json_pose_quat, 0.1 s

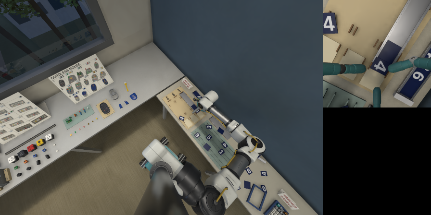R 530 81 51, 0 8 -100, 99 -17 -1, 46, tips 0 -29 167, 25 14 167, -26 15 167. Base. Camera 21 34 1145, 26 25 -93, 69 -72 0
{"arm": {"position": [0.530, 0.081, 0.051], "rotation": [0.029, -0.764, -0.644, -0.026], "gripper": 0.046, "thumb": [0.000, -0.029, 0.167], "index": [0.025, 0.014, 0.167], "middle": [-0.026, 0.015, 0.167]}, "base": [0.000, 0.000, 0.000]}

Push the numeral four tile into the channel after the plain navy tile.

{"arm": {"position": [0.533, 0.081, 0.044], "rotation": [0.035, -0.764, -0.644, -0.029]}}
